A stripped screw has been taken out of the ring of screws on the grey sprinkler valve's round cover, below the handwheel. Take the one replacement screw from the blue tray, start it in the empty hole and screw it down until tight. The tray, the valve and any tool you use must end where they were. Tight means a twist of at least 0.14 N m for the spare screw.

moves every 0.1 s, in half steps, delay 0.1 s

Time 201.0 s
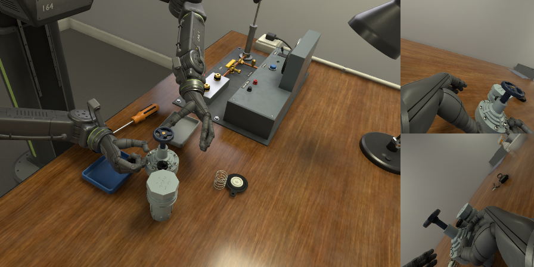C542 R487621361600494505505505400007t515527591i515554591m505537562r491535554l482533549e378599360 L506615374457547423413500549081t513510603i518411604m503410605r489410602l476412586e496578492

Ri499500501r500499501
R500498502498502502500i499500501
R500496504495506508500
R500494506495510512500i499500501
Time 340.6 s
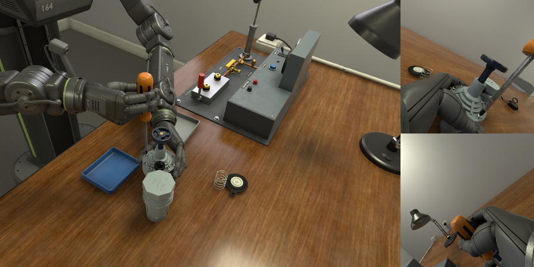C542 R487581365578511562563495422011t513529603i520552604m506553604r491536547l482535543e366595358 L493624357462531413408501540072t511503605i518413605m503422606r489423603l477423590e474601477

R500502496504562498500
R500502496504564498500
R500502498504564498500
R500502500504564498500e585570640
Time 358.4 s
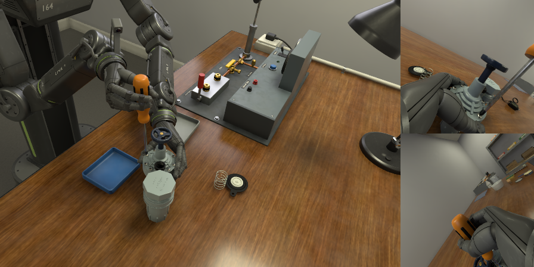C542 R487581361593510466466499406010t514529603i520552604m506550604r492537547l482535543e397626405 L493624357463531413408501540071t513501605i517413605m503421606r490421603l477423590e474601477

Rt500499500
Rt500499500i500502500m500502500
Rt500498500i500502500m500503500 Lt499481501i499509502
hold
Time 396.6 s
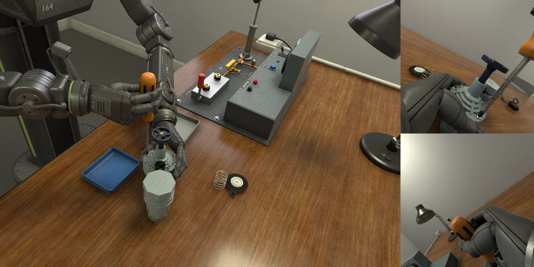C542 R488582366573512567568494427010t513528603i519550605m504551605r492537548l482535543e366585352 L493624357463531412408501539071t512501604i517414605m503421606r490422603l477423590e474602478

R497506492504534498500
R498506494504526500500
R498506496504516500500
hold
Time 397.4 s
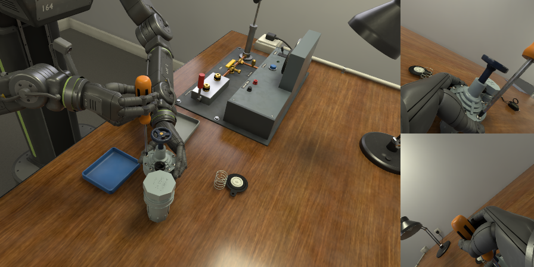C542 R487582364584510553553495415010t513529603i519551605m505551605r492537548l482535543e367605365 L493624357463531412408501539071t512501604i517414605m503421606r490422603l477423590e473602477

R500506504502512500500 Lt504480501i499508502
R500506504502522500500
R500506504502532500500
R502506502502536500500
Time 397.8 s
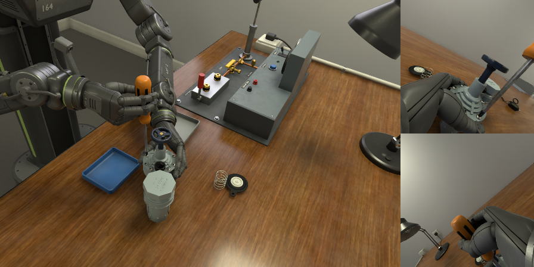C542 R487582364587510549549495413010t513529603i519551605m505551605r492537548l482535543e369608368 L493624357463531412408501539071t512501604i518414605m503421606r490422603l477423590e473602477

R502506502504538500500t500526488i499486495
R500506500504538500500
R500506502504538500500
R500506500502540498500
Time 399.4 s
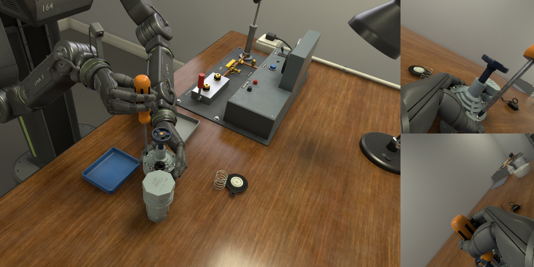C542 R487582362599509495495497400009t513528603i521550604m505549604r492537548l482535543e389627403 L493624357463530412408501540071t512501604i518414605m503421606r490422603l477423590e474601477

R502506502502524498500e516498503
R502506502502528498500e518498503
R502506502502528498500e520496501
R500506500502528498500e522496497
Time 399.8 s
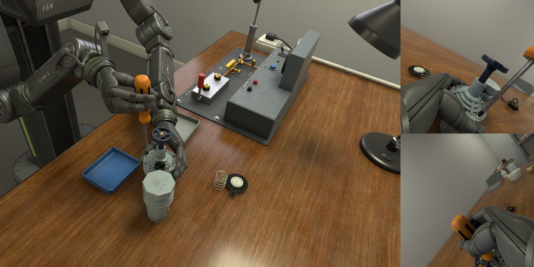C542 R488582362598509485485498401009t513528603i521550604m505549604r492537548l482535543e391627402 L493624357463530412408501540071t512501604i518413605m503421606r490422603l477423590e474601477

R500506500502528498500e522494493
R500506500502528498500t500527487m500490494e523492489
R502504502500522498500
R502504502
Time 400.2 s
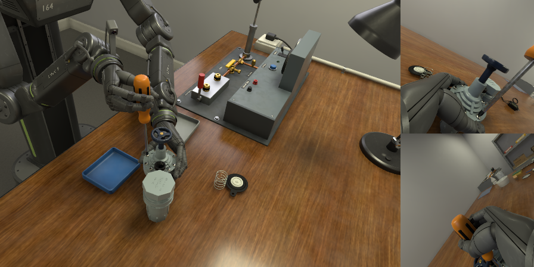C542 R487582361595509471471499404008t513528603i521550604m505548604r492537548l482535543e394626401 L493624357462530412408501540071t512501604i517413605m503421606r490422603l477423590e474601477

hold
hold
hold
R500498500t501528487m499492496
R500492500t501521491i498490497m499494497r500499499
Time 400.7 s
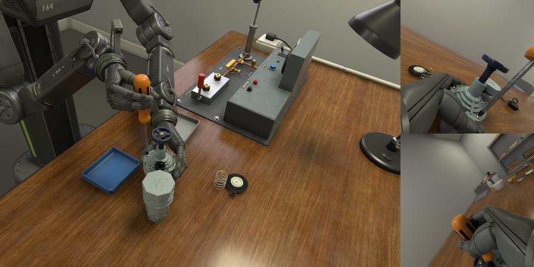C542 R487582361594509467467498406008t512528603i521550604m506548604r492537548l482535543e395625400 L493624357462530412408501540071t512501604i517413605m504421606r490422603l477423590e474601477

Rt500508498i499497499m500498499r500500499
R500492500t500499500i500501500m500500499r500500501
Rt500499500i500501500m500501500r500500501
Rt500499500i500501500m500501500
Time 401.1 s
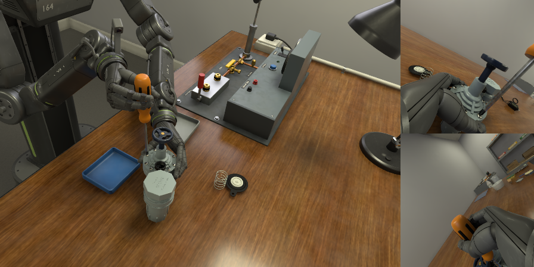C542 R488581361594509466466499406011t512527604i521551605m506549604r492537548l482535542e396625400 L493624357463530412408500539071t514501605i517413605m503421606r490423603l477423590e474602477

Rt500499500i500502500m500502500
R500498502500500500500t500497500i500503500m500504500
Rt500497499i500503499m500503499 Lt500480501i501508502m499514498r500501500
Ri500502500
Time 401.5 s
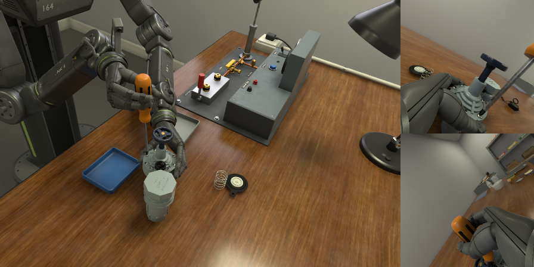C542 R488581361594509466466499406017t512524604i521554605m506552604r492537549l482535543e396625401 L493624357463530412408500539071t515501605i517413605m503421606r490423603l477423590e473602477

Rt500499500m500503500r500499502l500499502
R498498502500496500500i499501501m500503501 Lt499480501
R498500500498472500500i499501500r500497504l500498505e462496461
R498500500498446500500t501500501i499501500m499502501
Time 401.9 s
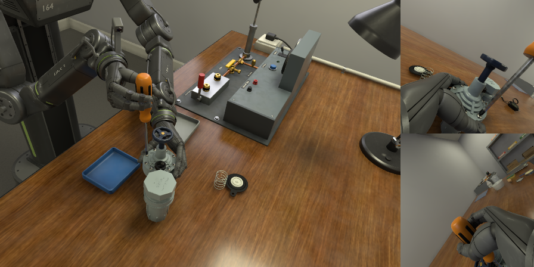C542 R488581361594509467467499406021t512522603i520556605m506555604r492536550l482534544e396625401 L493624357463530412408500539071t513501605i518414605m503421606r489423603l477423590e473602477

R498500500498424500500i500501500r500499502e395468387
R496498502498414502500r500500502l500500502
R496498504496410502500t500499500
R496498504496408502500e388382346
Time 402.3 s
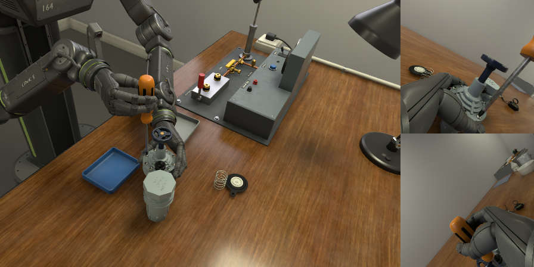C542 R488581362599509505506497400022t513522604i520557605m505557605r492535553l482533548e383622386 L493624357463530412408501539071t512501604i518414605m503421606r489423603l477423590e473602477

R496496506496408500500r500500501l501500501
R496496502498414500500r500499501
R492494493500440500500
Rt500501500l500500501
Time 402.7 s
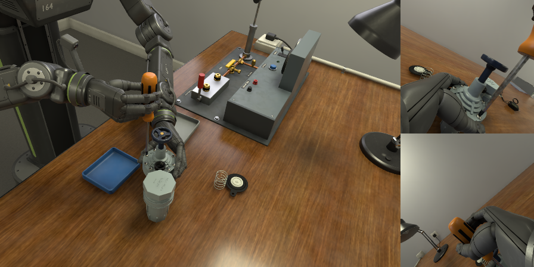C542 R488581365585510552553495415024t513521604i520557605m505557605r492534555l482533549e368602363 L493624357463530412408501539071t512501604i518414605m503421606r489423603l477423590e473602477

R491496491
Rt500502500i500498500m500498500
Rt500504500i500496500m500496500
Rt500504500
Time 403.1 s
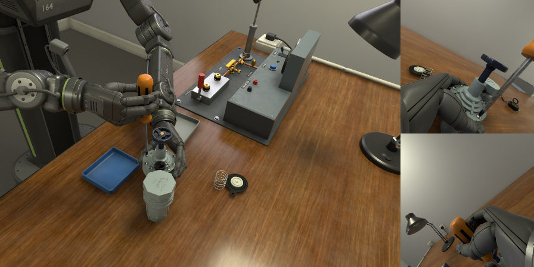C542 R487581364580510559560496420022t513522604i520556605m505556605r492534555l482533550e364590355 L493624357463530412408500539071t513501604i518414605m503421606r489423603l477423590e473602478

Rt500499500i500496500m500501500
Rt501506499i499498500m500497499
Rt502518494i498493497m500492496r500500498l500500498
Rt503530488i498488495m499486494
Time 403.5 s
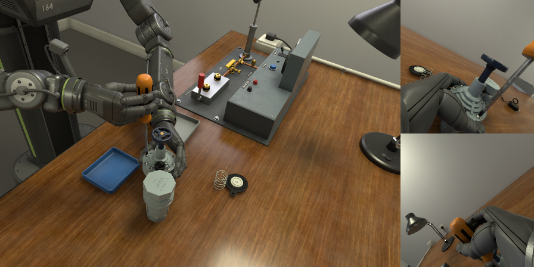C542 R487581364580510559560496420019t513523604i520554605m505555605r492534555l482533550e364590355 L493624357463530412408501539071t513501604i518414605m503421606r489423603l477423590e473602478

Rt503529487i498486494m499486493r500500498l501500498
Rt502525489i498486495m499486494r500500498l501501498
R500502504r500500498
R500504504l500500498 Lt499480501m500514499
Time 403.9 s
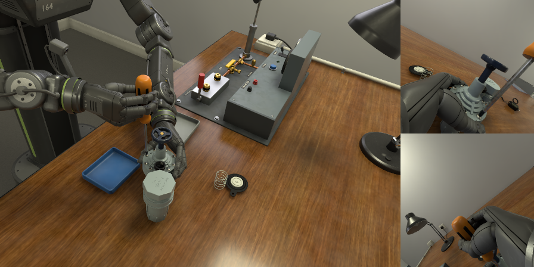C542 R487581364580510559560495420011t513529603i519552604m504552604r492535552l483533547e364589355 L493624357463530412408501539071t512501604i518414605m503421606r489423603l477423590e474602478

R500508502r500500498l500500498
R502510502
R502510504502508500500
R502508504502518502500m500486493r500500498l500500498
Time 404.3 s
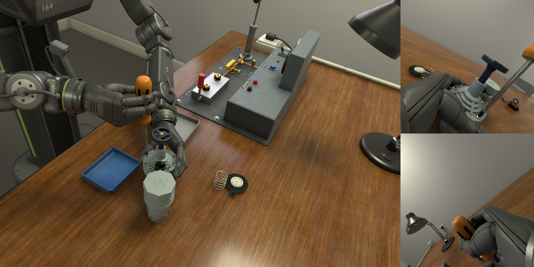C542 R487581364580510559560495420011t514529603i519552604m504552605r492535550l482533545e364590355 L493624357463530412408501539071t511501604i518414605m503421606r489422603l477423590e473602477

R500508504502526502500
R500508502504532500500
R500508500504534500500t501523490r500501498l500501499e522580560 Lt502481501m499516498r501502500
R500506500504534500500e526574560
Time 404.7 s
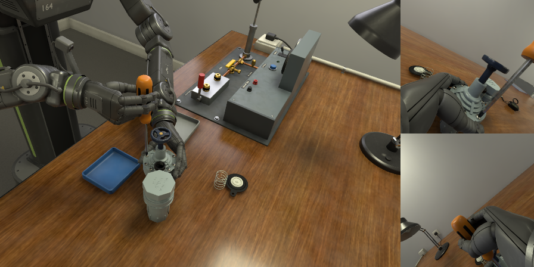C542 R487582364587510548549495413011t514529603i519552604m505552605r492536549l482533544e366599361 L493624357463530412408501539071t511501604i518414605m503421607r489422603l477423590e473601477

R500506500502534500500
R500506500502532500500
R500506500502524500500
Lt503480501i499508502
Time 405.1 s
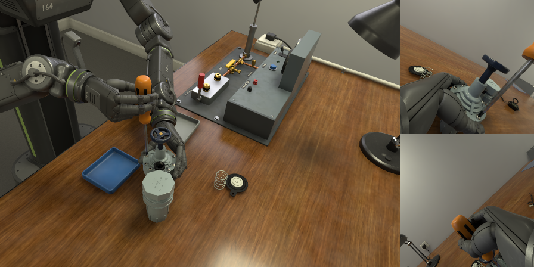C542 R487582363594510533534496406010t514529603i519551604m505551604r492537548l482534543e370610370 L493624357463530412408501539071t511501604i518414605m503421607r490423603l477423590e473601477

Rt500523490m499488494r500499499l500501500
hold
hold
R500506502502510498500
R500506502504518498500
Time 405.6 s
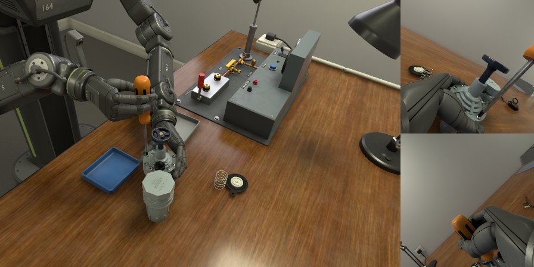C542 R487582363595510529530496405009t514529603i519550604m505550604r492537548l482535543e372612373 L493624357463530412408501539071t511501605i518414605m503421607r490423603l477423590e474601477

R502506504504526500500
R502506504504528500500t499524489m499490494 Lt504480501m499515498
R502506502502528500500
R502506502504528498500
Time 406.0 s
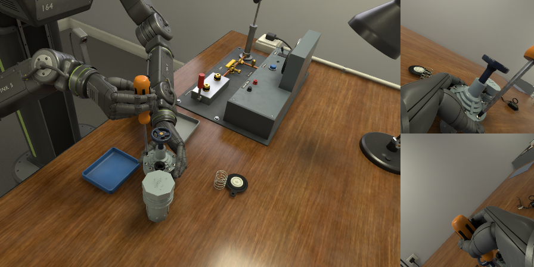C542 R487582363598510520520496402009t513529603i519550604m505549604r492537548l482535543e375617379 L493624357463530412408501539071t512501605i518414605m503421607r490423603l477423590e474601477

R502506502504530498500e539532555
R502506504504528498500
R502506504502522500500
hold
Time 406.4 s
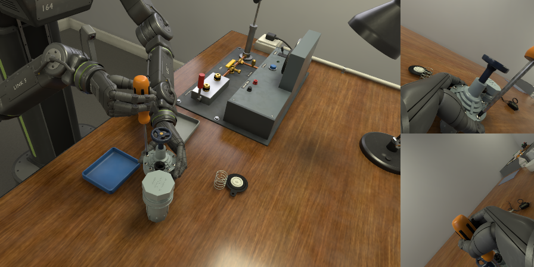C542 R487582362599509505506497400008t513529603i519549604m505548603r492537549l482535543e381622386 L493624357462530412408501540071t512501605i518414605m503421607r490423603l477423590e474601477

hold
R502506500502504498500
Ri499490496m500493496r500500499
hold
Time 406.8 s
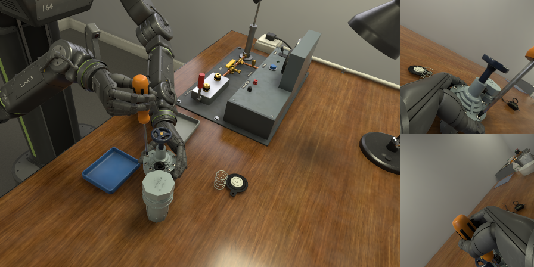C542 R487582362600510501501496400008t513529603i519549604m505547603r492537549l482535543e383623388 L493624357462530412408501540071t512501605i518414605m503421607r490423603l477423590e474601477

hold
Rt500527486i498488495m499491495
Rt500528486i498487495
R502506502502510498500t501530484i497485494m499489494
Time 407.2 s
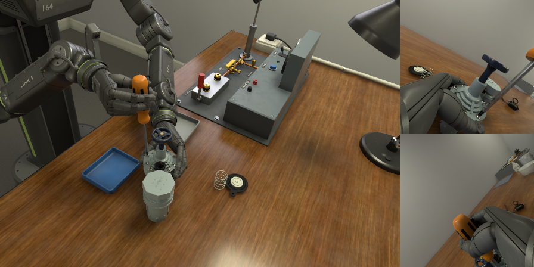C542 R487582362600510500501497400007t512529603i520549604m505547603r491538549l482535543e383623388 L493624357462530412408501540071t512501605i518413605m503421607r490423603l477423590e474601477

R502506502502520498500t501530485
R502506502502528498500
R502506502504532498500
R504506504504532498500e539510543
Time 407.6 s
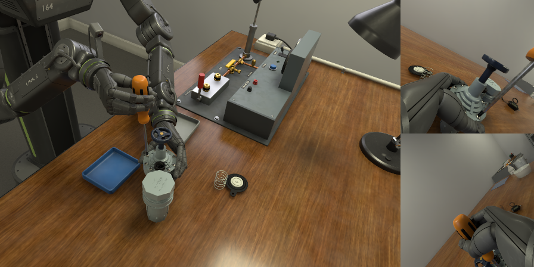C542 R487582362599510493494497400006t512529603i518549603m504546603r492538549l482535543e386624392 L493624357462530412408501540071t512501605i518413605m503421607r490423603l477423590e474601477

R502506502504532498500e536504526
R502506502502532496500
R502506502502532496500e536502528
R502506502502524498500
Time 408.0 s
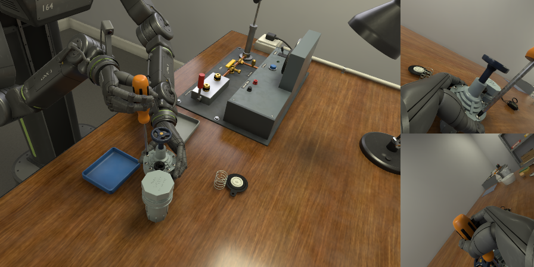C542 R487582361597509478478497403006t512529603i518549603m504546603r491538549l482535543e391625397 L493624357462530413408501540071t512501605i518414605m503421607r490423603l477423590e474601477

Lt505481501r500502500
hold
hold
Rt500531484i499485494m501491495
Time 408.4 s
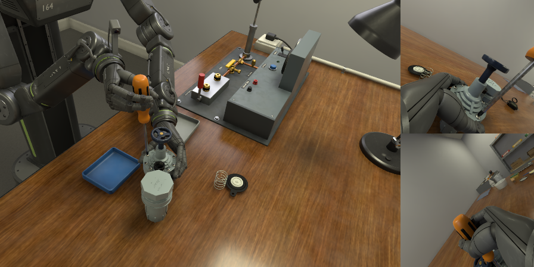C542 R487582361595509469469497405006t512529603i518549603m504546603r492538549l482535543e394625399 L493624357462530413408500540071t512501605i518414605m503421607r489423603l477423590e474601477

hold
R502502502t499528487i500487495m500493496
R502494502t498525489i500488496m499494497
R500484502t498523490i499490496m499495497
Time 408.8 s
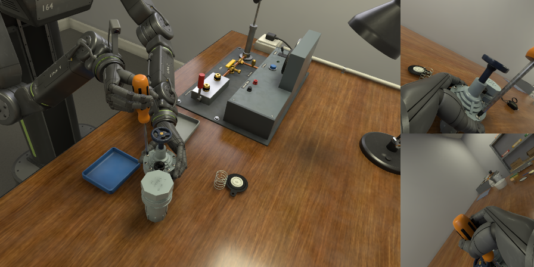C542 R487582361595510469469498405006t512529603i520549604m505546603r492538549l482535543e394625399 L493624357462530413408501540071t512501605i518413605m503421607r489423603l477423590e474601477

R496474502t498523491i498491498m500495498
R486464503t498522491i498492497m500495497 Lt501490501i500504501m499508499r500501500
R477458509t500520492i499493498m499494497 Lt497500500i501500500m500499500r500499500
R471456510496496502500t503520492 Lt497501500i500499500l500499500
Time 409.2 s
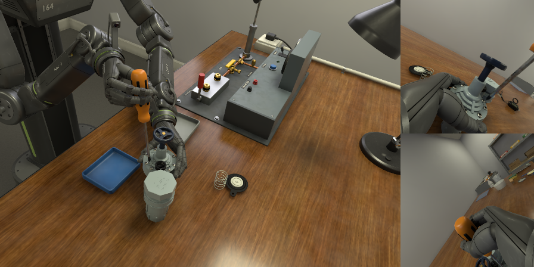C542 R487578361594509468468499405006t508529603i520547604m506548604r492538549l482535543e396625399 L493624357463530412408500539072t515502605i517414605m503421606r489424603l477423590e474602477

R471458510490490505500i499495498 Lt498501500i500498500m500498500r500497500l501500500
R475466508483482511500 Lt500501500i500498499m500498500r500497500l501499500
R481476509479476517500t504519493e468496466 Lt500501501i500499500m500497501r500496500l500499500
R487488509476472523500e462494463 Lt500507498i500494496m500491499r500487499l500492496
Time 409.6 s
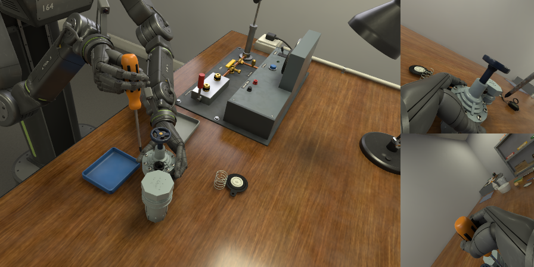C542 R482572363596511473474492404006t508529603i520547603m505548604r492538549l482535543e395624396 L493624357463531412408500539079t512506604i518410604m503419606r489421603l478421590e473602477

R491496513476468525500 Lt501513494i499488492m500485495r501484496l499485491
R493504514476468529500 L501496510t500514493i499487491m500487494r501486496
R491512515480468531500 L507490522t499508496i500494496r500491496
R491522515484470535500 L512486533t502502499i500501501
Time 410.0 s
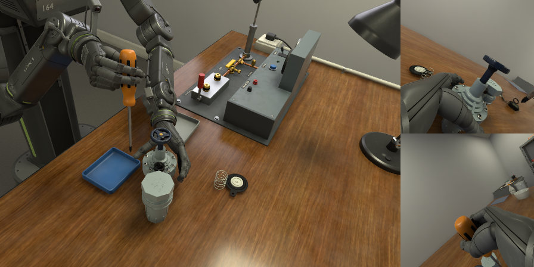C542 R481572365597522487493477403006t509529603i520548603m505548604r492537548l482535543e389622390 L493624358463531412408500539081t513520598i517399596m503405602r490405599l477410584e474601478

R491528515488470537500t504519493r500499499 L517482541t500499501i500505503
R493534516491472540500 L521478543502502498500t502499501i500504503m500499500r500499499
R493538514495474542500 L525474544506504496500t499499501l499497498
R495542514499476544500 L531470544510508495500t498499500e570436539
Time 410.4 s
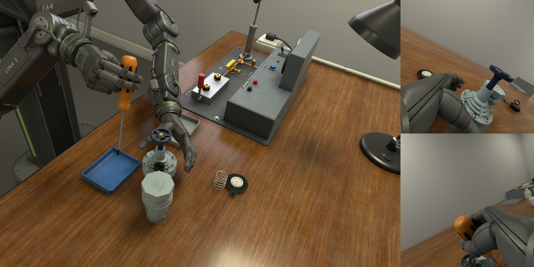C542 R480577367591541501514471405007t510529603i520548603m505548604r492537548l482535543e382618380 L496622364463531413408500539081t513519599i517403599m503403601r489402598l477408583e478601484

R495542514503476544500 L537466544516512493500t499499500l499497498e580410535
R497540518505476544500e496450440 L543462547521514489500e582388529
R496536526507476543500t504519492r500500499e488410407 L547460547525514488500l500499499
R494532534507478545500e484364381 L541466543521512489500
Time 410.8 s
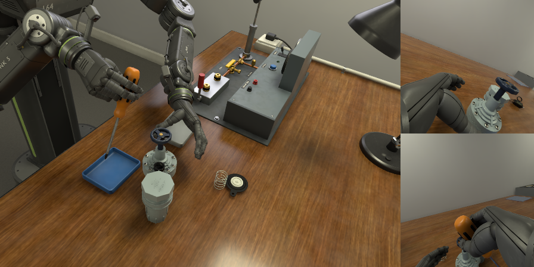C542 R479585370578562513532478408007t510529603i520548603m505548604r492537548l482535543e380612372 L502617370460541418410501544081t512518599i518403600m503402601r489402597l476405581e489590490

R485530539507478545500e488340383 L528478528
R479530545505480546500e496340402
R475532552505478546500e509352426 L504494506l500498498
R474534560501476544500e521368447
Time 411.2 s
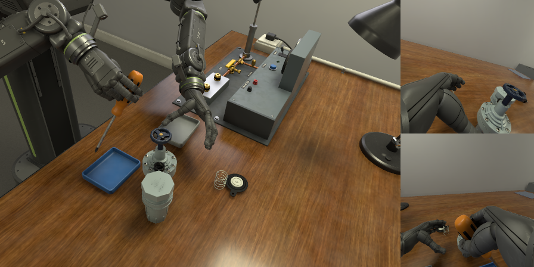C542 R477591377558578523547491412006t511530603i520549604m505548604r492537548l482535543e378591355 L506614375458548423412500548081t513518599i518403600m503402601r489402597l477406582e496576492

R474536568499476544500t504518493i498493498m500493496e537380462
R475540575497474542500e553396479
R481546579495474542500e565408486
R487552581493472542500e582420499 Ll499498498
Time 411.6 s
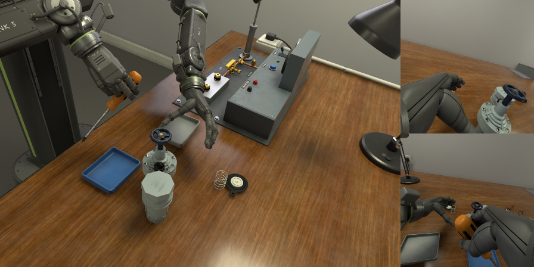C542 R472598388535589529559503420007t512530603i519549604m506548604r492537548l482535543e383571347 L506613375458548423412500548081t512518599i518403600m503402601r489402597l477407582e497576492

R493558582489472541500e600424510
R501562580483472539500e615432523
R507568581480472537500e628438536
R513572579476474535500e635446553
